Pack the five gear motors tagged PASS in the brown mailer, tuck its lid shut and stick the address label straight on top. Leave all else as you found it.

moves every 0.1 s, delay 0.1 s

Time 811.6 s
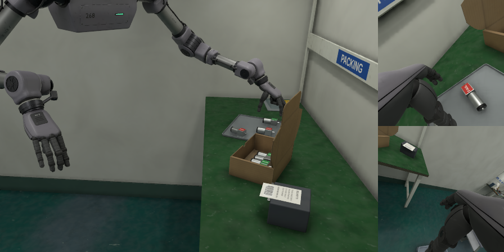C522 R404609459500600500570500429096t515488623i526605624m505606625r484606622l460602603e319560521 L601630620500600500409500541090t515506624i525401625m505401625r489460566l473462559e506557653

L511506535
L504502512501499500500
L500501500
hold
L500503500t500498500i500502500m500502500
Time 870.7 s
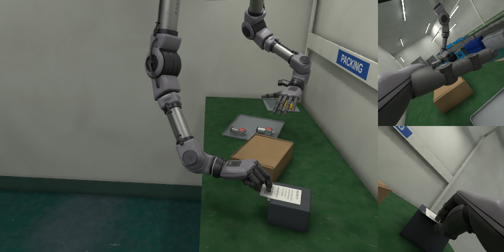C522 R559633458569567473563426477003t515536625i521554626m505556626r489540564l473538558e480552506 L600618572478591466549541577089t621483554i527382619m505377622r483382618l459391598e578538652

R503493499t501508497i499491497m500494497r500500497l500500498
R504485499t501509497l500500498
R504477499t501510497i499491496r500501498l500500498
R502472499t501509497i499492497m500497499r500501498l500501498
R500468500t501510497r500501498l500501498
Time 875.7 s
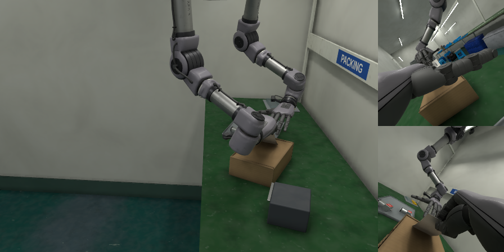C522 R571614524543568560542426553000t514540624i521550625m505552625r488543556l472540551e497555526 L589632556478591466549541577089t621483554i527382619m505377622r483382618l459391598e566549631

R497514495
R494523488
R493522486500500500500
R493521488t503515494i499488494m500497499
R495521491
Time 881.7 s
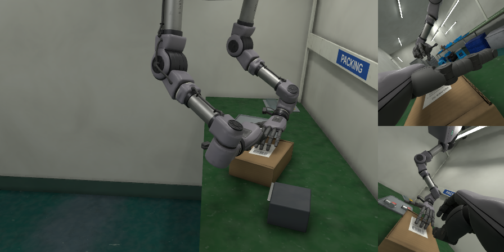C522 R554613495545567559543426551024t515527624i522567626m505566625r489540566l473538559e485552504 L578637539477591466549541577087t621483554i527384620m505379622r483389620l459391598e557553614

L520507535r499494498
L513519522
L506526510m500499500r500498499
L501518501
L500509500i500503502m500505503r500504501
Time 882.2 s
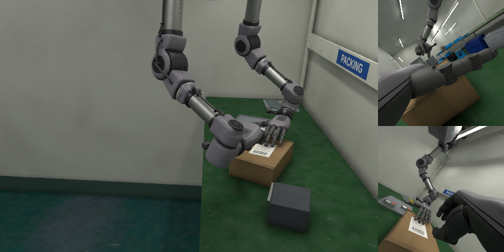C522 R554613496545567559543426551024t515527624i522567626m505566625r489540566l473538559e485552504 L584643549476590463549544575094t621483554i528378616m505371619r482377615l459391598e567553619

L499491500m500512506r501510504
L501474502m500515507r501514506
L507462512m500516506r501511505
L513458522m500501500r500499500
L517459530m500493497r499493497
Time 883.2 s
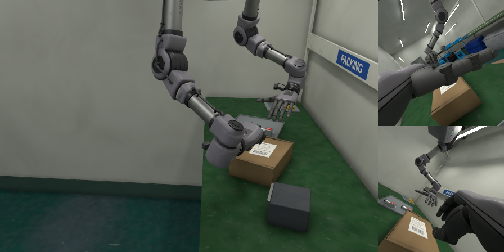C522 R554613495545567559543426551024t515527624i522567626m505566625r489540566l473538559e485552504 L592619561477591466549541577088t621483554i527383619m505377622r483382618l459391598e567545642

hold
hold
R500500500
hold
hold
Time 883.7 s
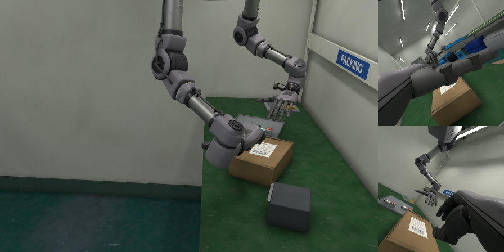C522 R554613496545567559543426551024t515527624i522567626m505566625r489540566l473538559e485552504 L592619561477591466549541577088t621483554i527383619m505377622r483382618l459391598e568544642

hold
hold
hold
hold
hold
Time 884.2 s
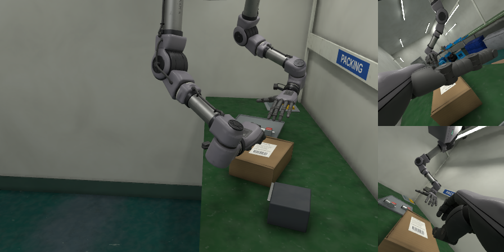C522 R554613496545567559543426551024t515527624i522567626m505566625r489540566l473538559e485552504 L592619561477591466549541577088t621483554i527383619m505377622r483382618l459391598e568544642

done
